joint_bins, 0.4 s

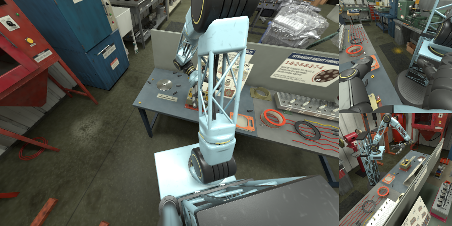R joints -2 26 -5 117 -31 102 -111, 400 -158 1116, -83 -47 -31, -49 87 0, 121, tips 0 -73 176, 30 122 159, 0 71 178, -30 125 157. Torso joints 476. Base. Camera 9 188 1614, 54 -12 -83, -22 -98 0

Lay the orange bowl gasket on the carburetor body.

152 104 112 136 150 121 127 233 128 126 128 128 128 128 128 131 128 128 128 128 128 128 128 128
